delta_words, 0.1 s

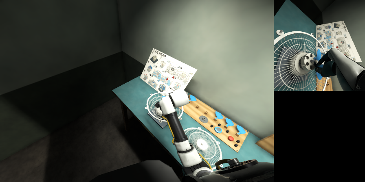R 217 586 445, 28 96 7, -17 -2 98, 0, tips 15 39 124, 17 54 126, 6 44 67, -10 41 60, -21 38 55. Base. Head -15 46. Camera 708, 0 72 69, 100 0 0

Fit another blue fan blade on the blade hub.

R down 4 ccw 1t501506498i501494498m500500500r500500500l501500500 B500500500 E500500
